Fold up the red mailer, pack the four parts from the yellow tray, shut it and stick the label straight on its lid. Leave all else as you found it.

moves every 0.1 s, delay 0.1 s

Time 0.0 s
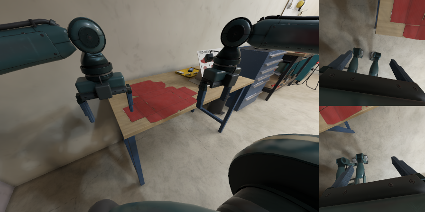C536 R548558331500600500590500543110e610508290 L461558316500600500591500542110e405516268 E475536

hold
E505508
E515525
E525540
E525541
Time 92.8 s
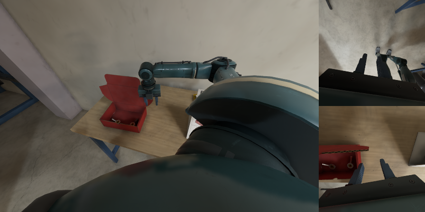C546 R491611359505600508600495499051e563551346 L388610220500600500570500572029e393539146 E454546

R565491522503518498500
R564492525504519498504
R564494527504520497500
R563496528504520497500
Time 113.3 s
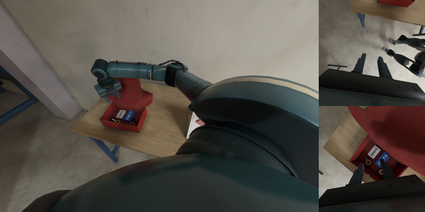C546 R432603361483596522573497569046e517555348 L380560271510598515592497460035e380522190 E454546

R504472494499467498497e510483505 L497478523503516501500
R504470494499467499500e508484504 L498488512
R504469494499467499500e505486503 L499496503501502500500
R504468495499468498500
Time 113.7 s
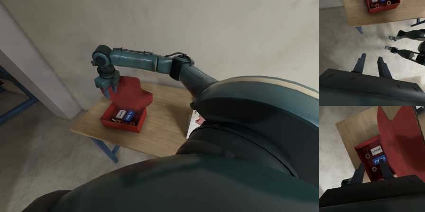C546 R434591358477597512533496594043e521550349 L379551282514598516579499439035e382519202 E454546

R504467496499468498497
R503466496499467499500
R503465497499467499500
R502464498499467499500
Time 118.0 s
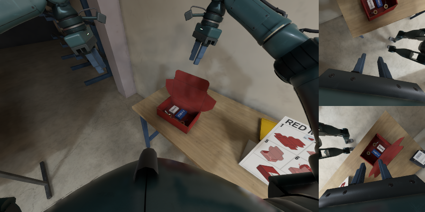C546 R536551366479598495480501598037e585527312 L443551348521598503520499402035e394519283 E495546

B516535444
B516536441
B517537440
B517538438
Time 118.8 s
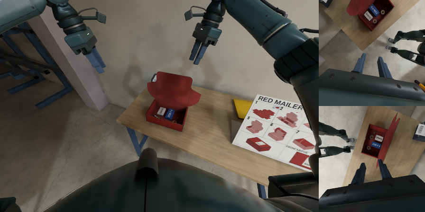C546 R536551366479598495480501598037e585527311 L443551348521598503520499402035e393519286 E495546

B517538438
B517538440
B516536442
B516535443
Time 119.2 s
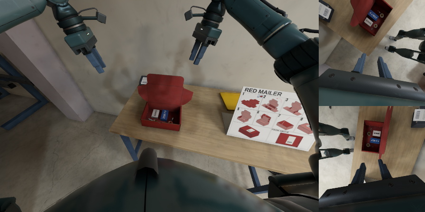C546 R536551366479598495480501598037e585527311 L443551348521598503520499402035e393519286 E495546

B515533446
B514532450
B513530453
L500500500 B512527456
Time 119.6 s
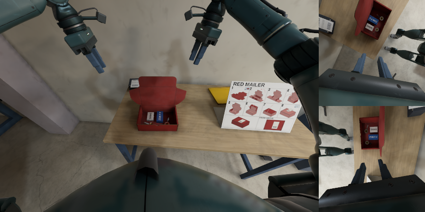C546 R536551366479598495480501598037e585527312 L443551348521598503520499402035e394519284 E495546

B510525460
B509522464
B508519469
B507516474
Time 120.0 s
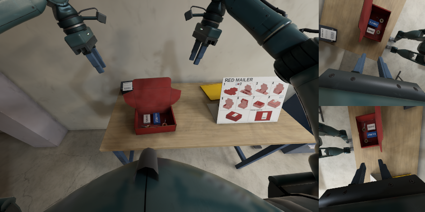C546 R536551366479598495480501598037e585527311 L443551349521598503520499402035e393519284 E495546

B505514479
B504510484
B503507489
hold
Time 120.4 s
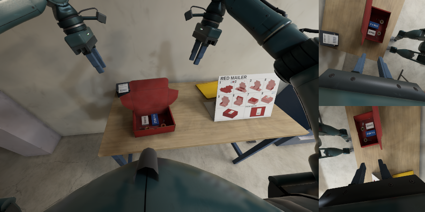C546 R536551366479598495480501598037e585527311 L443551349521598503520499402035e393519285 E495546

hold
hold
hold
hold
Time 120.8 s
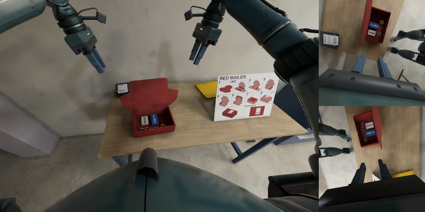C546 R536551366479598495480501598037e585527311 L443551349521598503520499402035e393519286 E495546

hold
R500502500 L500502500
R500508500e500508500 L500508500e500508500
R500516500e500516500 L500516500e500516500
R500523500e500522500 L500523500e500522500
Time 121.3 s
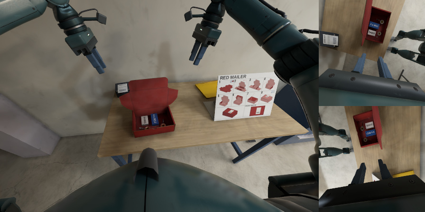C546 R536551366479598495480501598037e585528311 L443551349521598503520499402035e393519286 E495546

R500527500e501525500 L500527500e499525500
R500526500e501525500 L500526500e499525500
R500522500e500522500 L500522500e500522500
R500521500e500521500 L500521500e500521500
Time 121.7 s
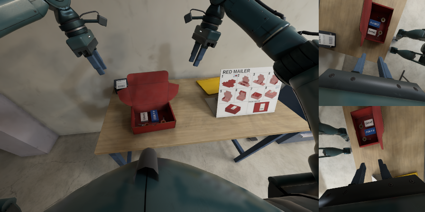C546 R536553366479598495480501598037e585527311 L443552349521598503520499402035e393519286 E495546

R500521500e500521500 L500521500e500521500
R500520500e500520500 L500520500e500520500
R500520500e500520500 L500520500e500520500
R500518500e499519500 L500518500e500519500
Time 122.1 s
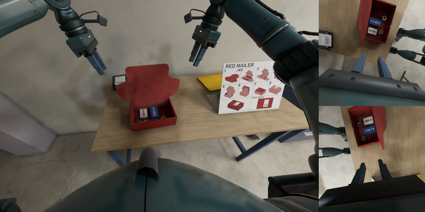C546 R536553366479598495480501598037e586527311 L443552348521598503520499402035e393519286 E495546

R500513500e498516500 L500513500e502517500
R500506500 L500506500
hold
hold
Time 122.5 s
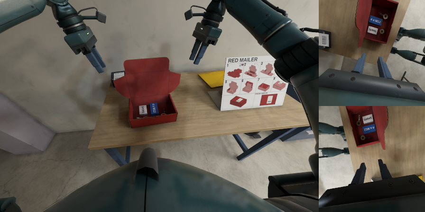C546 R536551366479598495480501598037e585527311 L443550348521598503520499402035e393519286 E495546

hold
hold
R498513501 L498513501
R494526504500500500497 L497526503
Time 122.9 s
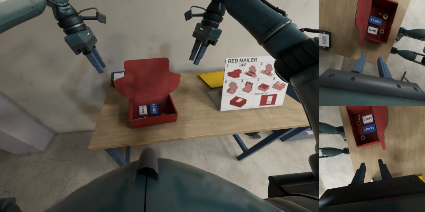C546 R536551366479598495480501598037e585527311 L443551349521598503520499402035e393519286 E495546

R486535515 L499534516
R479534525 L502534529
R476529530 L506529535500500501500
R477524528 L509524533
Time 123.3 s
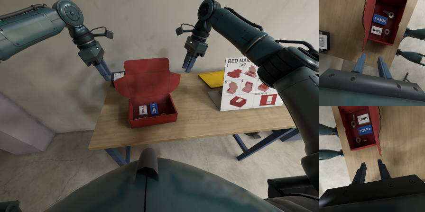C546 R530565373479598495480501598034e579533313 L443565357521598503520499402035e395525289 E495546

R483524517500501499500 L510523522e519507513
R490526506 L507525509
R495522500 L505522502
R497516499 L504516500
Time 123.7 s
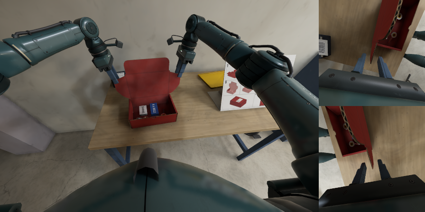C546 R523575379480598495481502598034e567535316 L447575364520598503520499402035e403528295 E495546

R498508499 L502508500
hold
hold
R501500500500500500466 L500500500500500500465
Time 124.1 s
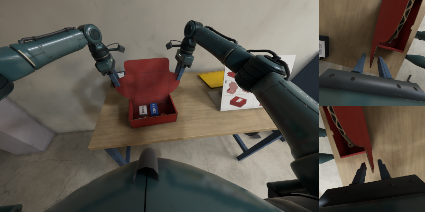C546 R522578379480598495481501598034e568538316 L448578364520598503520499402035e403531296 E495546

hold
R500500500
hold
hold
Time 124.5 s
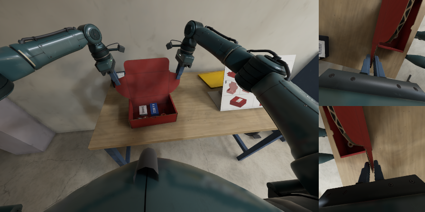C546 R523578379480598495481501598009e568538316 L448578364520598503520499402006e403531296 E495546

hold
hold
hold
R500499497500508500500 L501500497500491500500
R501499494500518500500 L502500493500482500500
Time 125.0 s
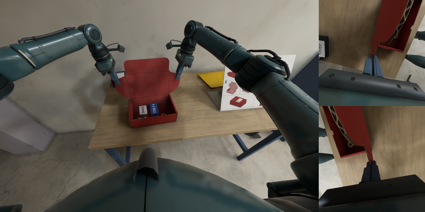C546 R522578379480598495481501598002e568538316 L448578364520598503520499402002e403531296 E495546

R500499491500525500500e525501495 L504500491500475500500
R500499490500529500500e524501494 L505500490500471500500e492498496
R498499489500531500500 L507500490500470500500e491491492
R497499489499532499500 L508500490500469500500e494492495
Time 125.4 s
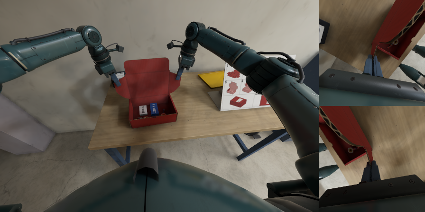C546 R523578376480598502513500599002e577539314 L449577361518598510551499414002e399530293 E495546

R495498490499532499500 L509500491499469500500e498491497
R494499490499531499500 L510500492499469500500e501493499
R493499491499531500500 L510500494500470500500
R492499491499531500500 L511500495500470500500
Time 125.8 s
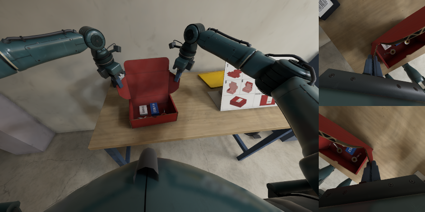C546 R521578371483598511556500583002e582539312 L452578357511598517584500445002e397526291 E495546

R491498492499531500500 L512500496500469500500
R490498493499531500500 L512500497500469500500
R490499494500531500500 L513500497500469500500e514492507
R489500493501531500500 L513501497502470500500e514492507
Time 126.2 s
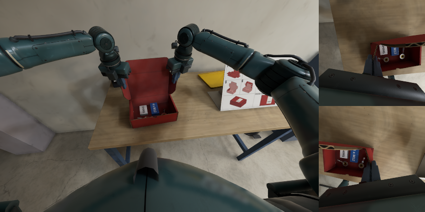C546 R517578368490598518586500550002e581539313 L457578356503598520599500487002e401524293 E495546

R490500493503528501500 L512502497504472500500e512494506
R492501493505524502500 L511503496506476500500e509495504
R495502491507516503500 L508504494508485500500
R499503490510509503500 L506506491510492501500
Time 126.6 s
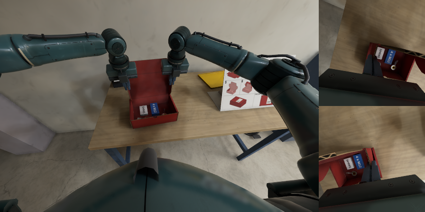C546 R513579365497597525599500512002e579539314 L461578355493597524596500528002e406521295 E495546

R502505489513502503500 L504508488513498502500
R503507488516499503500 L503510486515501503500
R504509487517497502500 L502512485516503504500
R505511486518496501500 L501514485517504504500
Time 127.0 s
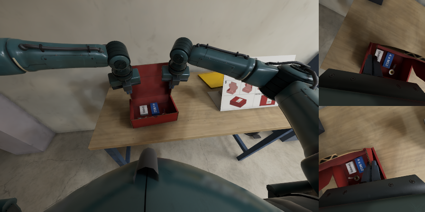C546 R514582360494590543600503506002e587543311 L463581350488590542594497533002e403520294 E495546

R505513487518497501500 L501516485517504505500
R504514488518498501500 L501517486516503505500e502507503
R503514490516498501500 L501517488514502504500e504508505
R503513491513498500500 L501516490512502503500e506511506
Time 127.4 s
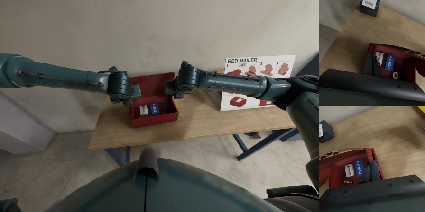C546 R515587354489574566599505512002e596548306 L464586344484574565596496527002e402522294 E495546

R502512493511499500500 L500515491511501503500e507512507
R502511495510500501500 L500514493509501502500
R501507497 L500510496505500501500
R501502499501501499500 L500505498
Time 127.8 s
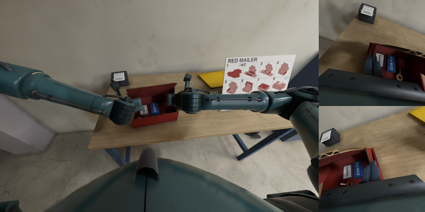C546 R516592351485559579599506515002e599555302 L464591341483559579597496525003e406526297 E495546

R500500501 L499503499499500499500
hold
R500500501
R500500501499501499512
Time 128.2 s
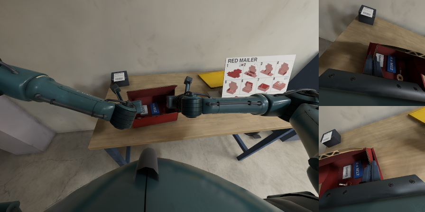C546 R516592350485558580599505515002e599555302 L464591341482558580597496525002e406527297 E495546

hold
hold
L499503499
R500499499500499499512
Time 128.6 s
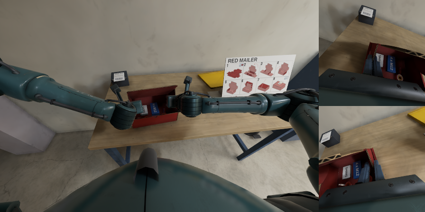C546 R516592351486559580599505514015e599555302 L464591341482558580597496525003e406527297 E495546

R502495494500497497500
R506491487501495496507
R513485482501496497500
R518484481498498500500e521486486
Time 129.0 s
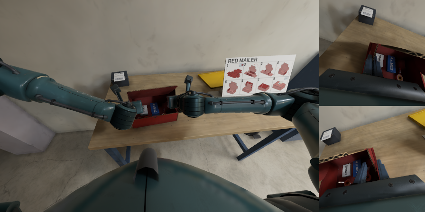C546 R517590348484559579598501518030e601554301 L465591341482557580597496525003e407527297 E495546

R513490488486497509500e528483480
R505498496475494519500e528484475
R500500500469493524500
R499499500469493525500
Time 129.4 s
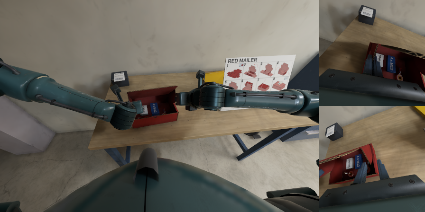C546 R523587342473570566596517522030e612548293 L465591341482558580597496525003e407527297 E495546

R499497499469494525500e513503484
R499497498469494524500
R499496497468493524500
R499494498468492525500
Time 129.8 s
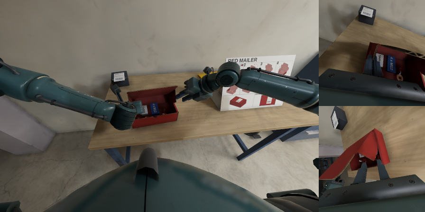C546 R522585342439576523579561510030e617549286 L465591341482558580597496525003e407527297 E495546

R499492498467492526500
R500490498467492526500
R501490499468493526500
R502489500468493526500
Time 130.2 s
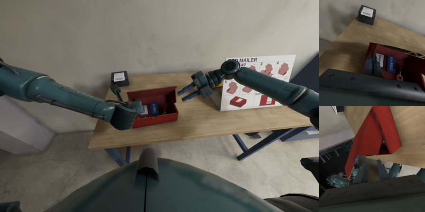C546 R523582342417554487556582486030e614555289 L465592340482558580597496525003e406527297 E495546

R502489501468493525500e474534511
R503488502468493525500e468542509
R501487503467493525500e463546505
R497486504468493524500e460543501
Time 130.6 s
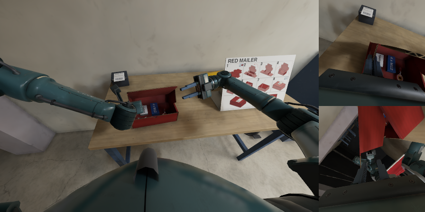C546 R524577343408509463528582450030e603569294 L465591340482558580597496525003e407527297 E495546

R487486502478495516500e466534499
R478487499491498507500e476522498
R477488498e483514499
R482492499500500500470e487509499
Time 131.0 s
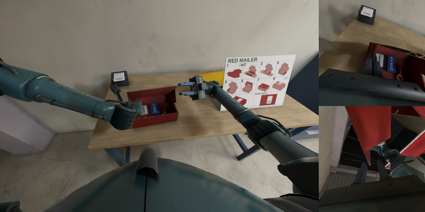C546 R519571344412475459515567427030e589583294 L465591340482558580597496525003e406527297 E495546

R489496499e492506499
hold
hold
hold
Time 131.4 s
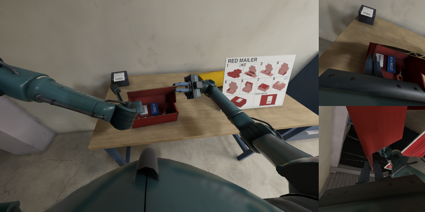C546 R514569343412475459515567427009e585586294 L465591340482558580597496525003e407527297 E495546

hold
hold
hold
L499502500499500499512
hold
